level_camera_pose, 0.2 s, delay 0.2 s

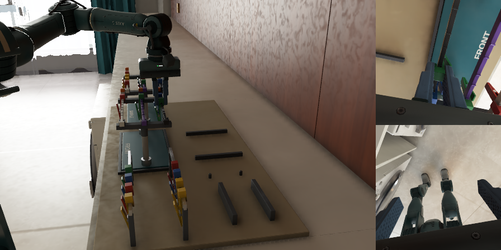R -364 224 324, 0 100 0, -58 0 -82, 110. L -82 325 1001, 0 100 1, -99 0 -15, 14. Base. Camera 481, -1 37 93, 100 2 0
R409556331500600500442500418110 L479581500500600501401500485014 B500500500

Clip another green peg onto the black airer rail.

L479581500500600501401500485000
